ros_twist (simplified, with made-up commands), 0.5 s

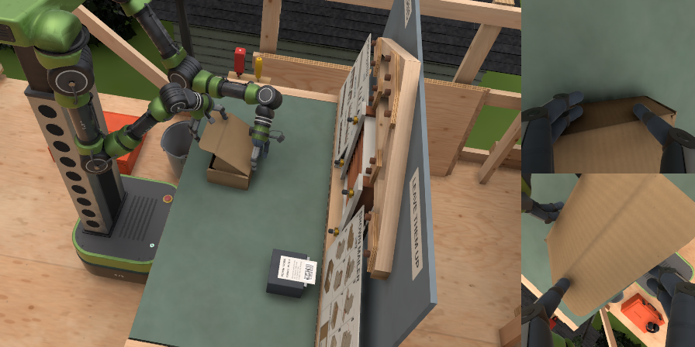R 420 -24 173, 21 15 -97, -67 -70 -25, 108, tips 0 -63 146, 12 62 147, -12 62 147. L 604 -63 78, 3 -25 -97, -18 -95 24, 70, tips 0 44 146, 12 -43 147, -12 -43 147. Base. Camera 703 -1162 1472, -5 60 -80, 98 16 6

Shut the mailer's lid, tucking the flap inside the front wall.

right_twist: {linear: {x: 0.047, y: -0.018, z: -0.042}, angular: {x: 0.54, y: -0.02, z: 0.01}}
right_gripper: {position: 0.108}
right_thumb: {thumb_x: 0.000, thumb_y: 0.000, thumb_z: 0.002}
right_index: {index_x: 0.000, index_y: 0.000, index_z: 0.000}
right_middle: {middle_x: 0.000, middle_y: 0.000, middle_z: 0.000}
left_twist: {linear: {x: 0.000, y: 0.000, z: 0.000}, angular: {x: 0.00, y: 0.00, z: 0.00}}
left_gripper: {position: 0.071}
left_thumb: {thumb_x: 0.000, thumb_y: 0.000, thumb_z: 0.000}
left_index: {index_x: 0.000, index_y: 0.000, index_z: 0.000}
left_middle: {middle_x: 0.000, middle_y: 0.000, middle_z: 0.000}
cmd_vel: {linear: {x: 0.000, y: 0.000}, angular: {z: 0.000}}
